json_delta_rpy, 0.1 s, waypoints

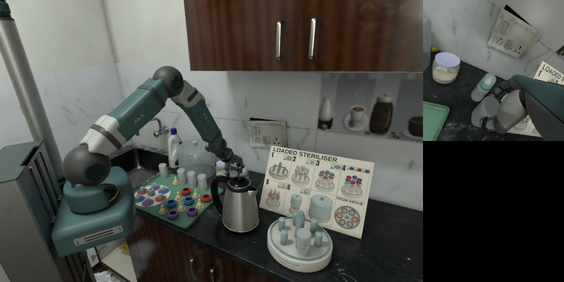R 620 265 147, -3 14 -99, 98 21 0, 40, tips 15 19 124, 24 73 125, 7 73 125. Base. Camera 164 -662 752, 33 86 -38, 92 -38 -7

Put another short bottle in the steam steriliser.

{"arm": {"position": {"x": 21.0, "y": -29.6, "z": 4.1}, "rotation": {"roll": -0.1, "pitch": 0.0, "yaw": -2.9}, "grip": 0.27, "thumb": {"thumb_x": 0.3, "thumb_y": 10.4, "thumb_z": -1.5}, "index": {"index_x": -0.6, "index_y": -5.3, "index_z": -0.8}, "middle": {"middle_x": -0.2, "middle_y": -6.3, "middle_z": -1.7}}}
